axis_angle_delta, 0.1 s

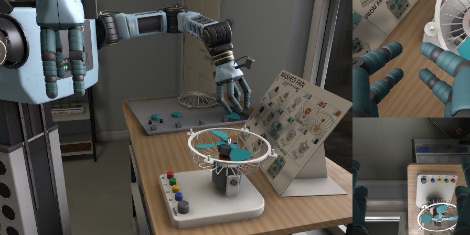R 342 -291 370, 0 0 -100, -57 82 1, 112, tips 19 -66 131, 19 66 131, -19 66 131, -19 -66 131. L 552 176 203, 37 -17 -91, -41 -91 0, 19, tips 18 17 131, 19 -18 131, -19 -18 131, -19 18 131. Base. Camera 673 -687 483, -32 88 -34, 94 34 1

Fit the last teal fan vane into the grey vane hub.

right position: 0.0 0.0 0.0; rotation: -0.99 -0.12 0.00 0.2; index: 0.0 0.0 0.0
left position: -1.8 9.0 -1.4; rotation: 0.04 0.10 0.99 14.0; gripper: 1.9; thumb: 0.0 0.0 0.0; index: 0.0 0.0 0.0; middle: 0.0 0.0 0.0; ring: 0.0 0.0 0.0
